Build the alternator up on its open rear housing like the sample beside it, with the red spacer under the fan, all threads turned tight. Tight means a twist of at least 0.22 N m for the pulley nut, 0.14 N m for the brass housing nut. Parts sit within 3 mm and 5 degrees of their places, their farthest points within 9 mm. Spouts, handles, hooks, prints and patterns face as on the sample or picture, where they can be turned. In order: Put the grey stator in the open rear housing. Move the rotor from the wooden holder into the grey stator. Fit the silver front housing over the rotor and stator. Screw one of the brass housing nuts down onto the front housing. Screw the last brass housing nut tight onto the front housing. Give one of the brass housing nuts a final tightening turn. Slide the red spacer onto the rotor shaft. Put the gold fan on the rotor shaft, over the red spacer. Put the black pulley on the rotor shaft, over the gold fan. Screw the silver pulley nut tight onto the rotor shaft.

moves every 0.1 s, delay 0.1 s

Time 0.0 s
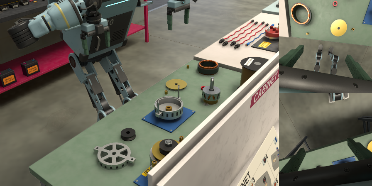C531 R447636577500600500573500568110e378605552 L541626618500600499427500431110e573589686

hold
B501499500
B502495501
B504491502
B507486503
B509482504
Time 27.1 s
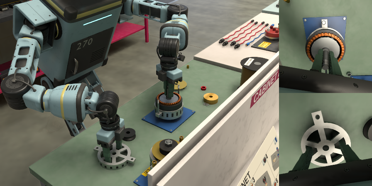C531 R468692465501600500546500589066e392629478 L522670528500600500556499417017e539610604

L500502501
hold
R500500500
L500498500
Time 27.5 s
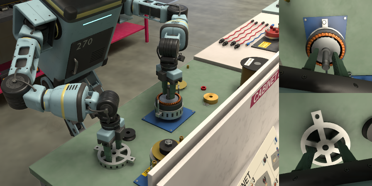C531 R468692466500600500546500589059e392629478 L522670528500600500556500417036e539611604

R500499500 L501490500
R500497500e500495499 L501480500
R500490500500498500500 L501475500
R502480501500495500500 L500473500
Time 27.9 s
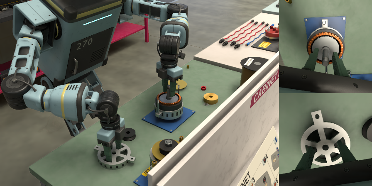C531 R468691466500600500546500589059e392627478 L522664528500600500556500417036e539607604

R504470506500490500500 L500473501
R508461510500486500500 L501474503500498500500
R513460515500483500500 L505482516500492500500
R518462521500482500500 L509490531500486500500
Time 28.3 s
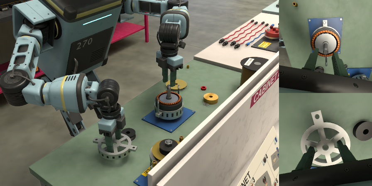C531 R471678469501600500530500595059e394622477 L523653529500600500558500419036e541602607

R521466526500482500500 L512496540500483500500
R523469529500483500500e526487501 L513499542500481500500
R525473530500483500500 L512501542500481500500e516497541
R526475530500482500500 L512501542500481500500
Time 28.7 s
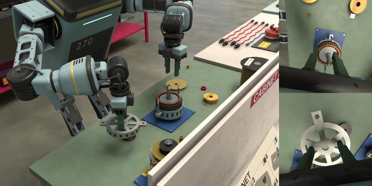C531 R480663480501600500504500600059e405617477 L528652546500600499578500437036e550601624

R527477532500482500500 L512502542501481500500
R527481533500483500500 L512504543501481500500
R528483534500483500500 L512503542500481500500
R528484534500483500500 L512504542500481500500
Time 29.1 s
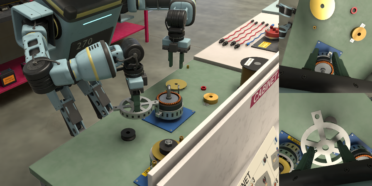C531 R493654493501600500477500597059e420614481 L534653565500600499592500462036e554602643

R528485534500482500500 L512505543501481500500
R529487535500482500500 L512505543501481500500
R529489535500483500500e534489521 L512506542501481500500e497500543
R529491536500483500500e533489523 L511507542501481500500e494499543
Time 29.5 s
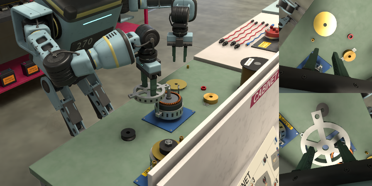C531 R506649508500600500452500588059e435610488 L540655583500600499599500490036e554603662

R530492536500482499500e532491525 L511507542500481500500
R529496535500483499500 L512507542500481499500
R525506530500485500500 L512509542501481500500
R519516524500488500500 L511510541501481500500
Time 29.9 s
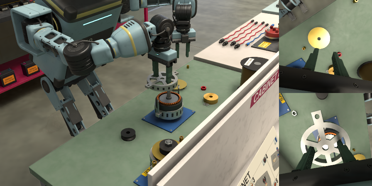C531 R519646523500600500431500572059e449608499 L546658601500600499598500519036e550604681

R511522513500493500500 L511511541501481500500
R503521504 L511512541500481500500
R500512500 L511513540500481499500
L510515540501482499500
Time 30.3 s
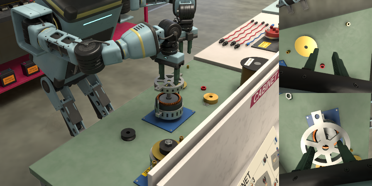C531 R523655528500600500425499566059e451612502 L552664619500600499588500547036e542605698

R500499500 L510518539501482500500
L510521537500481500500
L509525533500481500500
L508529529501481500500
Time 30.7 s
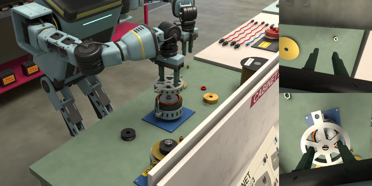C531 R523656528500600500425500566059e451612502 L557672635500600500572500570036e533605709

L505528520501484500500
L503524511500488499500
L501514504
L500505501
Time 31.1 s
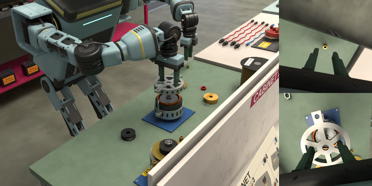C531 R523656528500600500425500566059e451612502 L559684642500600500555500584036e532606711

L500500500500500500500
hold
hold
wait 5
R500504501
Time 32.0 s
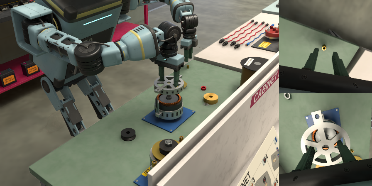C531 R523656528500600500425500566059e451612502 L559684642500600500555500584036e532606711

R500508503500499500500
R500511503
R500512501
R500512500
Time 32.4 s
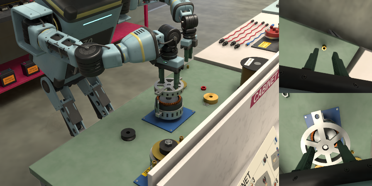C531 R523660529500600500424500565059e451615503 L559684642500600500555500584036e532606711

R500512500
R500507500
hold
hold
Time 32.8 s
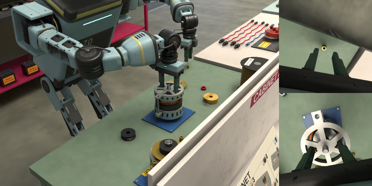C531 R523663529500600500424500565059e451616503 L559684642500600500555500584036e532606711

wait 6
R500504500
R500509500
R500511500
R500512500
R500517500
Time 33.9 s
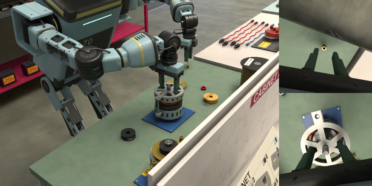C531 R523665529500600500424500565059e451617503 L559684642500600500555500584036e532606711

R500521500e498507500 L501501499
R500524500
R499524500
R499524500
